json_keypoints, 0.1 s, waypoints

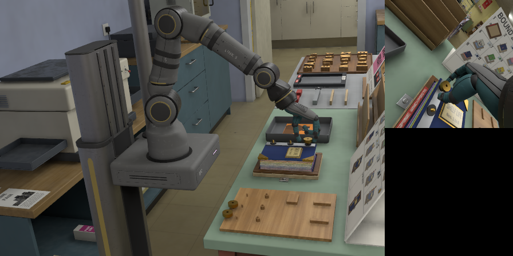R 495 -6 73, -1 0 -100, 100 -7 -1, 18, tips 12 18 105, 13 61 105, 6 37 62. Base. Camera 635 -1274 588, -34 88 -34, 94 32 -10
{"arm": {"points": [495.9, -5.9, 192.5, 475.9, -4.9, 72.7, 513.5, -7.5, 72.4], "thumb": [12.3, 18.4, 104.8], "index": [13.0, 60.8, 105.4], "middle": [5.5, 36.6, 62.2]}, "base": [0.0, 0.0, 0.000]}

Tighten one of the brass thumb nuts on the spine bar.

{"arm": {"points": [496.3, -7.0, 194.4, 478.4, -12.8, 74.4, 513.9, -1.7, 74.3], "thumb": [12.2, 18.5, 104.7], "index": [13.0, 60.0, 105.4], "middle": [5.5, 36.9, 61.9]}, "base": [0.1, 0.3, -0.001]}
